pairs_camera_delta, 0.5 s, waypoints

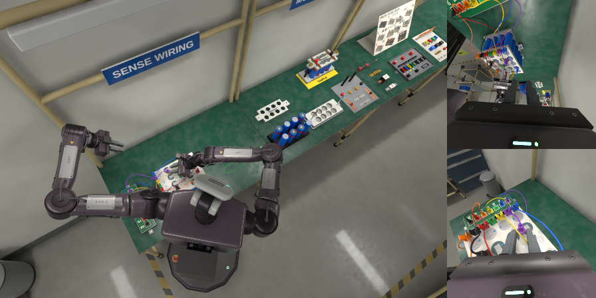R -275 110 1433, -76 28 58, -2 -91 42, 21. L -492 -6 1285, 60 22 77, -18 -90 40, 18. Base. Camera 1560, 7 -42 -91

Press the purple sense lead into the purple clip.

R: position x=-17 y=+6 z=+11 rotation rx=+0.6 ry=+0.2 rz=-0.1 | L: position x=+0 y=+0 z=+0 | base forward=+0 left=+0 turn_left=+0.0
